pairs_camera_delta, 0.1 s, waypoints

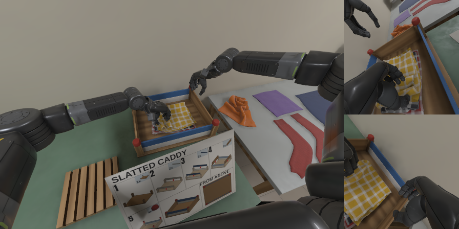R 131 -126 664, 0 67 74, -62 -58 53, 40, tips 15 20 124, 21 74 125, 4 74 125, -13 75 122, -28 77 109. L -52 33 665, 0 67 75, -83 41 -37, 34, tips 15 -22 125, 21 -72 125, 4 -71 125, -13 -72 122, -28 -74 109. Base. Head -10 48. Camera 623, 0 -67 -74

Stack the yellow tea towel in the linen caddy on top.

R: position x=+0 y=+0 z=+0 rotation rx=-0.5 ry=+0.1 rz=-0.1 grip=-1 thumb thumb_x=+0 thumb_y=+1 thumb_z=+0 index index_x=+0 index_y=+0 index_z=+0 middle middle_x=+0 middle_y=-2 middle_z=+0 ring ring_x=+0 ring_y=+0 ring_z=+0 little little_x=+0 little_y=-1 little_z=+0 | L: position x=+0 y=+21 z=+22 rotation rx=+0.0 ry=+0.3 rz=+0.3 grip=+1 thumb thumb_x=+0 thumb_y=+0 thumb_z=+0 index index_x=+0 index_y=+0 index_z=+0 middle middle_x=+0 middle_y=+0 middle_z=+0 ring ring_x=+0 ring_y=+0 ring_z=+0 little little_x=+0 little_y=+0 little_z=+0 | base forward=+0 left=-1 turn_left=+0.0 | head pan=+0.7 tilt=-0.2
